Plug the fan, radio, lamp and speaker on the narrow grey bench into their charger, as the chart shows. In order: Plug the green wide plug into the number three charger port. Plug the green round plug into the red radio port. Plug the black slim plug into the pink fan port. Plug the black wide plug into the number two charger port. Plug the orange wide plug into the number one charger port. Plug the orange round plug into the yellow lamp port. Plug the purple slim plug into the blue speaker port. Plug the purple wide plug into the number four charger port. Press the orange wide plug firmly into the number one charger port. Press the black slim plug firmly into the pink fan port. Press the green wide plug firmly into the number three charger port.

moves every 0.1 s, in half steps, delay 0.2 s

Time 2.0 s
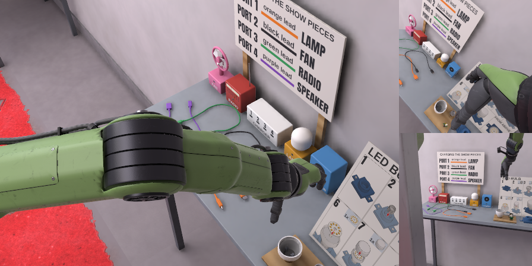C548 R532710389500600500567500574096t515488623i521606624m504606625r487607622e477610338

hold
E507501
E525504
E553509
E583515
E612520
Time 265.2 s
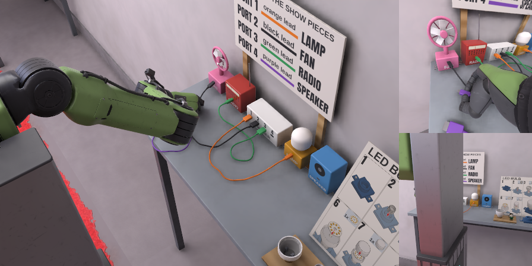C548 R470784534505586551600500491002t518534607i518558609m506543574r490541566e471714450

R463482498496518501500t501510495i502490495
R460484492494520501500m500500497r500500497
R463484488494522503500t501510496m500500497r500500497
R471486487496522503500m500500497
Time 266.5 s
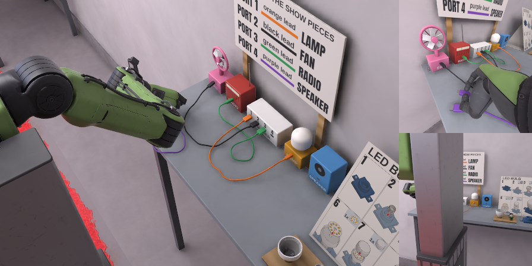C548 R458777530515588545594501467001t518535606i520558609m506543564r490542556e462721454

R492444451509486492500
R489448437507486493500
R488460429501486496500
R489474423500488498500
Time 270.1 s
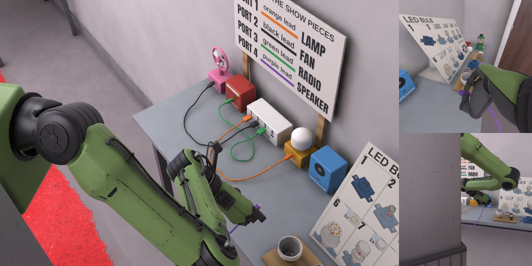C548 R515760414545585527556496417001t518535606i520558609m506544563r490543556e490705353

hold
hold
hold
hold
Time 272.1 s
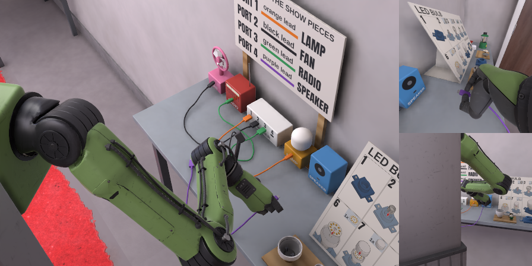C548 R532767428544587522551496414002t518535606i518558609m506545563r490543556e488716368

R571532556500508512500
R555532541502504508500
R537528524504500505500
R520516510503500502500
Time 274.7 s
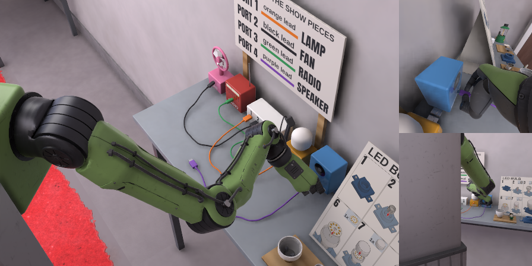C548 R556778445534591525554503416002t517535606i518558609m506545563r490543556e489720392

R504498505
R506498506
R506500509
R510498511502500501500
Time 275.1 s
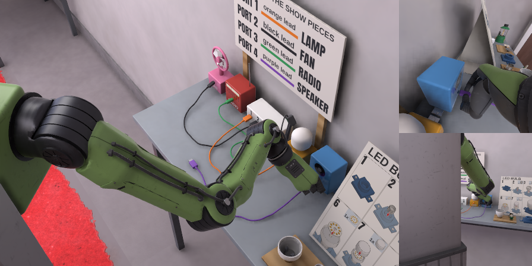C548 R556778445533591524554503416002t516535606i518558609m506545563r490543556e490720393

R510500511
hold
R506498509500498500500
R506498509
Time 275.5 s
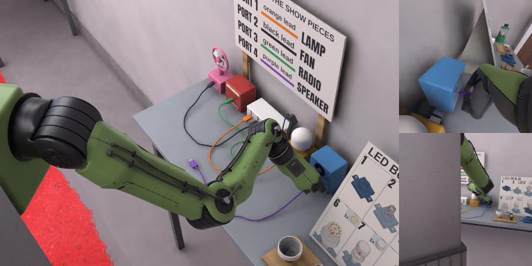C548 R557778446533591524553503416001t513536606i518558609m506545563r490543556e490720394

hold
hold
hold
Rt507520488i505478483
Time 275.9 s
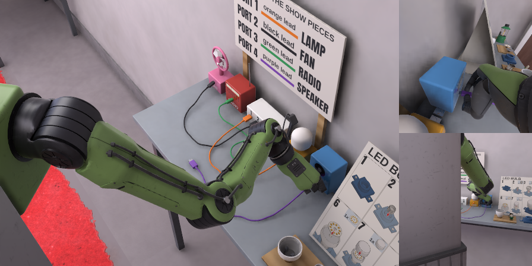C548 R557778446533591524554503416001t513536605i518558609m506545563r490543556e490720394

hold
R503498509
R502498511
R506498513502500501500
R507496514
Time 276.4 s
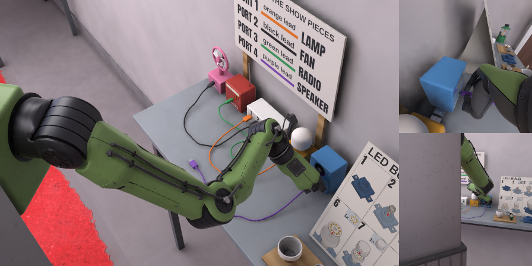C548 R557778446533591524554503416001t513536606i518558609m506545563r490543556e490720394

R509496515502498501500
R509498515
hold
hold
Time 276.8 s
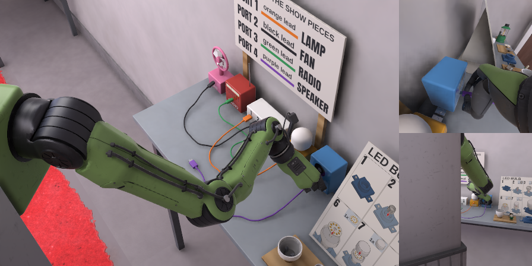C548 R557777447532592525554504416001t513536606i518558609m506545563r490543556e490720396

R508498510
R506498509
hold
hold
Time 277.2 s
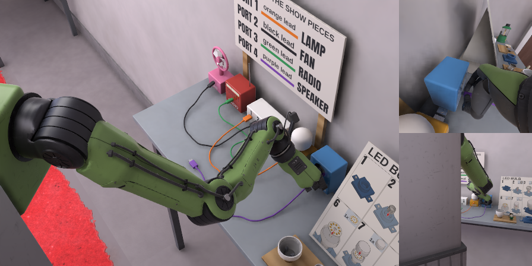C548 R558777448532592525554504416001t513536606i518558609m506545563r490543556e490720396

R502500504500500500500
R498500499
R489500491499500497500
R478498483501498496500t508520487
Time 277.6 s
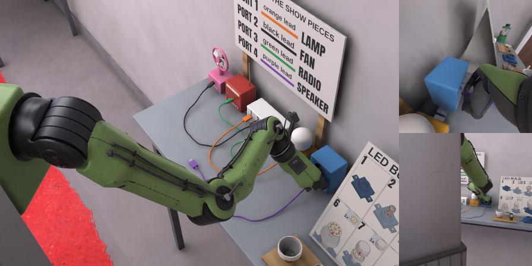C548 R558777448532591525554504416001t513535606i519558609m506545563r490543556e490720396

R472496477502498494500
R472496477503500495500
R482498488502500497500
R494500498
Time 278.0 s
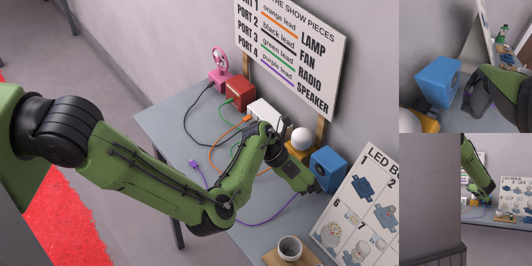C548 R553777443536590526555502416002t515535606i519558609m506545563r490543556e489720388

hold
hold
hold
R499500502
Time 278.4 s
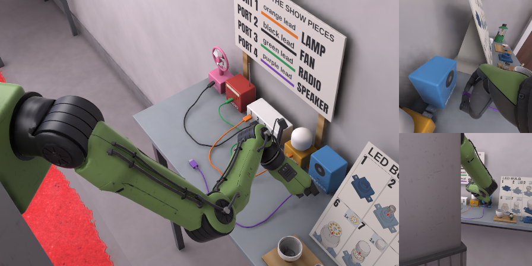C548 R552777443536590526555502416002t517535607i519557609m506545563r490543556e489720387

R499500502
hold
hold
R485500490
R470500480
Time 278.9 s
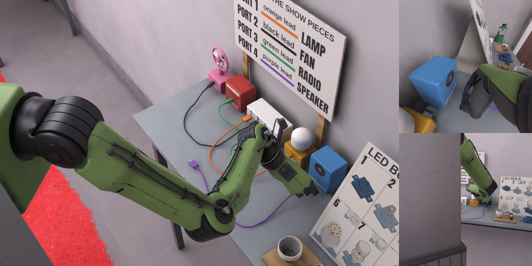C548 R552777443536590526555503416002t517535607i519557609m506545563r490543556e489720387

R455500470499500497500
R449500469
R448500485501500503500
R453500510503500507500
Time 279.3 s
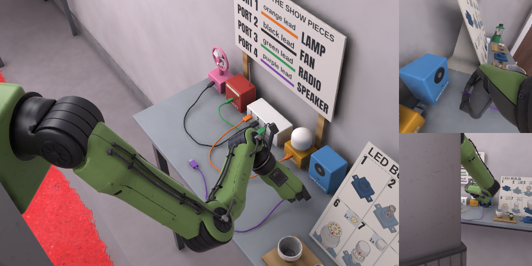C548 R543777438537589526555502416002t517535607i519557609m506545563r490543556e487720379

R458502535503498509500
R463504550504498512500
R472518544504498512500
R482534527505500510500
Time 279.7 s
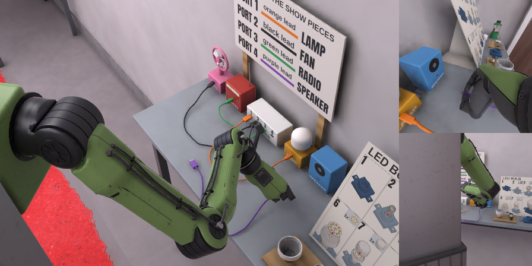C548 R534777443531591529555507417002t517535607i519557609m506545563r490543556e484724381

R492538512505500508500
R497534505504500505500
R499520502
hold
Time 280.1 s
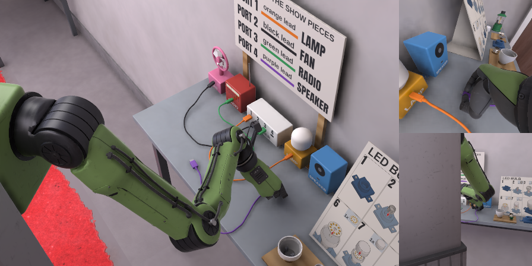C548 R532784447526591531555513417002t518534607i519557609m506545563r490543556e480727385

Rt503522486i504480486
hold
Rt502518490i503484490
Rt501506497i501494497
Rt500499500i500501500
Rt500498500i500502500
Rt500496500i500504500
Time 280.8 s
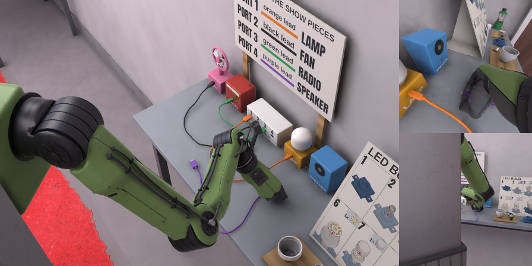C548 R532785447526591532555513418002t518534607i519557608m506545563r490543556e480727385

Rt500494501i500504500
Rt499493500i498509500m500499505r500498504
Rt499497500i498510501m500498507r500497506
Ri498509501m500498507r500497507
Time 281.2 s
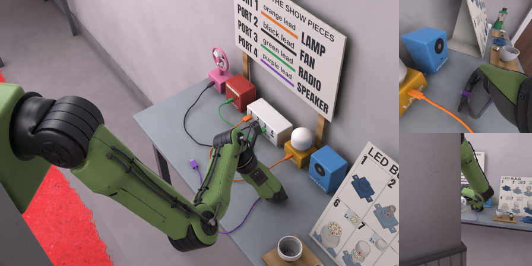C548 R531785448526591532555513418010t518528607i519561607m506545564r490542557e480727385

R501502498i498506501m500500506r500499506
Rm500500504
Ri499503502m500500503
Rm500500502r500501501
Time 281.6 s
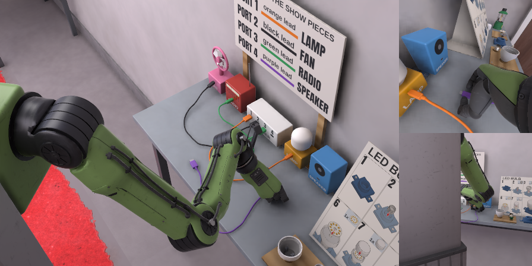C548 R532785447526591532555513418013t518527607i517568606m506544572r490540565e480727385

hold
Rr500500501
Ri499502502
hold
R500502500
R497488498498500499500i499501502
R495472497498500496500i499501502
R492456497499500494500i500498500
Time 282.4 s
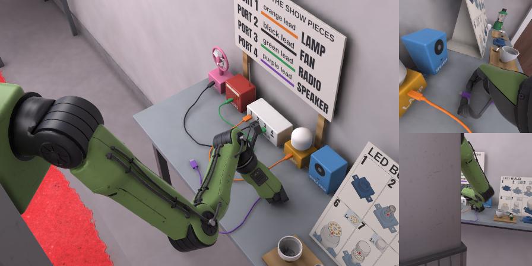C548 R531784447526591531555512417014t518527607i517569609m506544574r490540566e480727384

R489446495497500493500i501498499
R491452496
R492466497498500496500i500499499
R497482498i500499499
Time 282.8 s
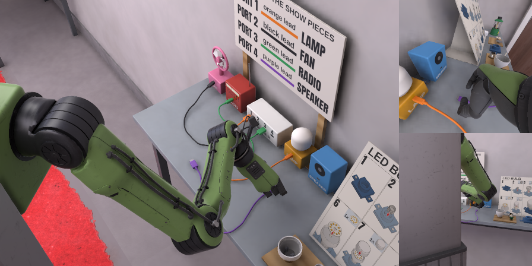C548 R530774446530591530555509417013t518527607i518567609m506544574r490540566e483725382

hold
hold
hold
R496492499
R489486495498502499500
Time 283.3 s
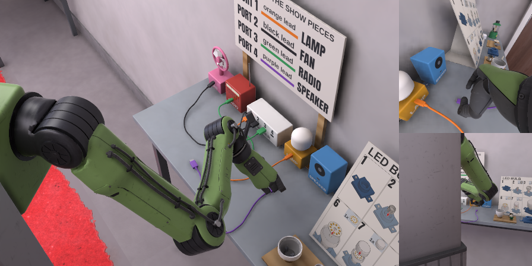C548 R529772446531591529556508417013t518527607i517566608m506544574r490540566e483724382

R478488486
R471494479500500500500
R473498480
R480500487
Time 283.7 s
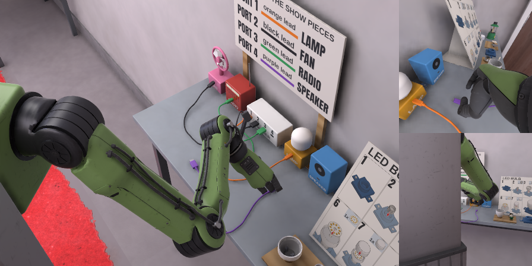C548 R525769443531591528555507417013t518527607i518566608m506544574r490540566e483724379

R489500495
R496500499
hold
hold
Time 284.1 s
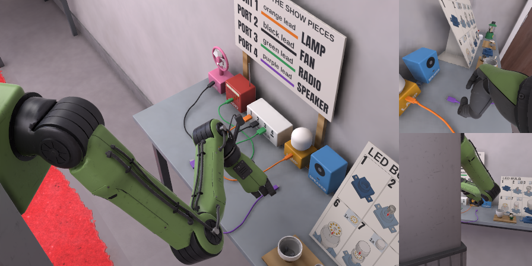C548 R523769441531591529555507417013t518527607i518566608m506544574r490540566e482724377

R505502477498504496500t500500499
R512504456495508492500t500503499i500497499m500500499r500500499
R521506435493510488500t500500499i500499500m500500501r500501500
R523506424490512486500t500503499i500497499m500500499r500500499
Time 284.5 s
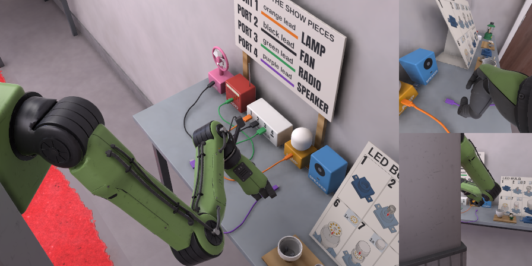C548 R524770437534590526553504415012t517528606i518566608m506544574r490540566e483722373

R520504432490510489500t500500501i500500501m500500501r500500501
R515502452494508491500
R508500477t500499501
R503500492498502499500
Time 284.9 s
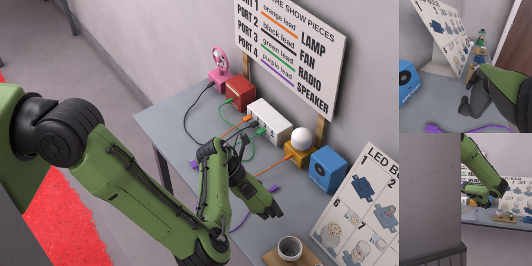C548 R528771423543588518547495412010t518529607i518565608m506543574r490540566e486717366

hold
hold
B500500501
B500500511
B500500528
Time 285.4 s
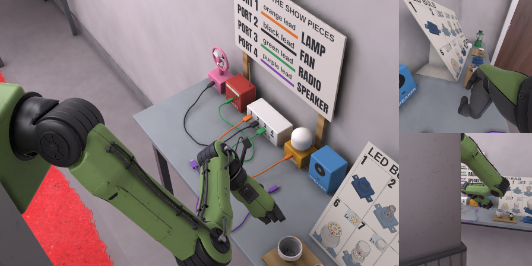C548 R529771422544588517546494411011t517529607i518565608m506543574r490540567e486716365

B500500544
R499500504 B500500548
B500500540
B500500522
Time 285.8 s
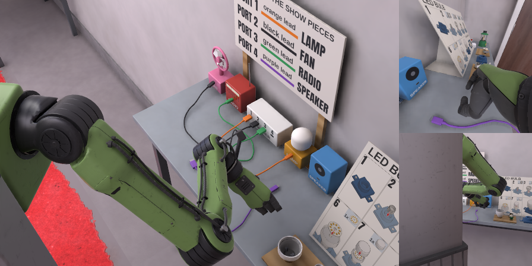C548 R525771435542588521554494416011t517529607i518565608m506543574r490540567e488716376

hold
R501500496
R500500497
hold
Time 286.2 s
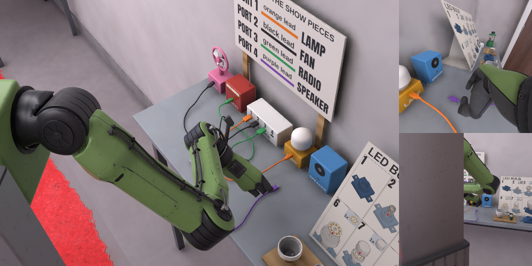C548 R522771443541588523559494419011t517529607i518565608m506543574r490540567e488717381

hold
hold
hold
R516520509501504501500
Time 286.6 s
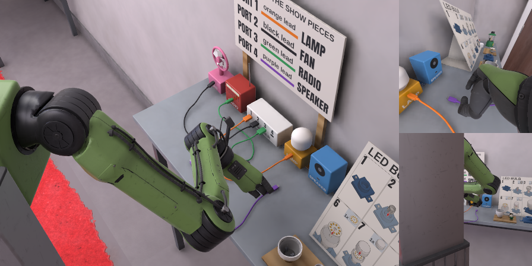C548 R522771442541588523558494419011t517529607i518565608m506543574r490540567e488716380

R532540518502506504500
R535550521502508507500
R529550518502506507500
R518542510503504505500
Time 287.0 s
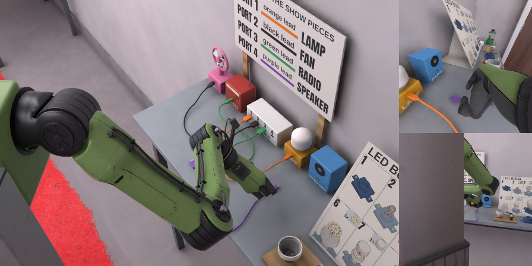C548 R527776444540589523556496417011t517529607i518565608m506543574r490540567e486720385

R506528502502502504500
R500518500
R500510500501500501500
R500506500
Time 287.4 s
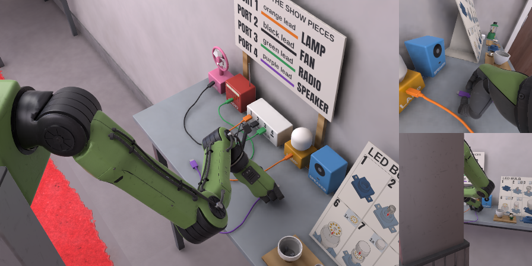C548 R530785446537590523554499416011t517529607i518565608m506543574r490540567e484722388

hold
hold
hold
Rt499505500i500495500
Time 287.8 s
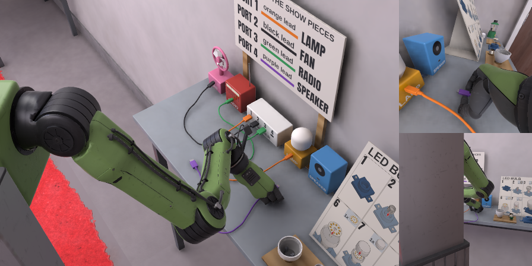C548 R530785446537590523554500416010t518529606i518565608m506543575r490540567e484722388

hold
Rt500505500
Ri501495500
Ri501495500
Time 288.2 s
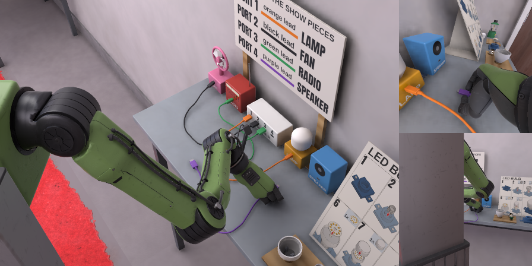C548 R530785447537590523554500416005t518532606i518561608m506543575r490540567e484722388

hold
Rt500499499i500499499m500500499r500500499
Rt500503498i500496498m500500497r500500497
Rt500507496i501493496
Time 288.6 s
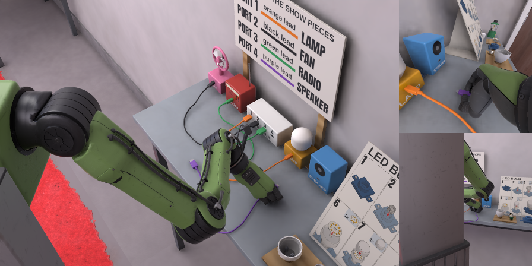C548 R530785446537590523554500416002t518533606i519558608m506543575r490540567e484722388

Rm500500497r500500497
Rt500509497i501492497m500500497r500500497
Rm500500497
Rm500500497r500500497
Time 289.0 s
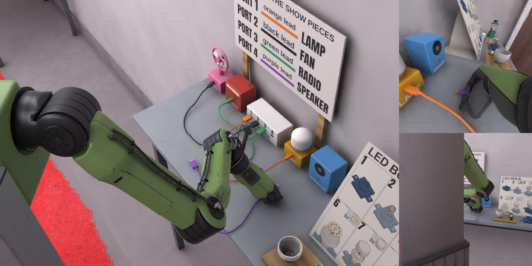C548 R530786446537590523554500416002t518534605i519558607m506543571r490540563e484722388

Ri502491496m500500497r500500497
R500498500
R500492500499500499500m500500497r500501497
R500480500498500496500t501507497i501493496m500500497
